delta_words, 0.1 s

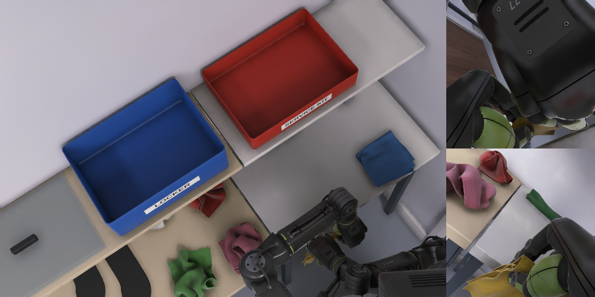R 87 1874 408, -17 96 23, -60 -28 75, 0, tips 15 37 124, 20 52 126, 7 49 126, -13 47 122, -27 49 109. L 170 1871 457, -22 94 26, -59 -34 74, 0, tips 16 -33 123, 21 -47 125, 5 -46 125, -13 -47 122, -28 -49 109. Base. Camera 1932, -9 92 37, 100 10 0

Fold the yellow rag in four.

R left 1 down 16 tipaway 0t505535483i500481491m497488494r500501500l500501500 L down 16t503471487i498518491m500508495r500500500l500499500 B500500500
